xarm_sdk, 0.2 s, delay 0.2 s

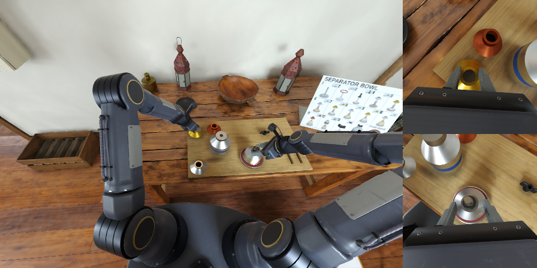R 456 -217 113, 32 40 -86, 78 -62 0, 58. L 596 105 64, 39 -36 -85, -68 -73 0, 38. Base. Camera 48 9 754, 59 7 -81, 12 -99 0
right.set_servo_cartesian([456.2, -217.2, 112.5, 179.9, -31.1, 51.4])
right.set_gripper_position(445)
left.set_servo_cartesian([595.8, 105.0, 63.7, 179.9, -32.2, -42.7])
left.set_gripper_position(293)
base.move(0.0, 0.0, 0.0)

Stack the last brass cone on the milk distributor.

right.set_servo_cartesian([402.4, -275.0, 149.5, 179.9, -31.1, 51.4])
right.set_gripper_position(545)
left.set_servo_cartesian([578.7, 67.2, 144.5, 179.9, -32.1, -50.3])
left.set_gripper_position(206)
base.move(0.0, -0.1, 0.0)
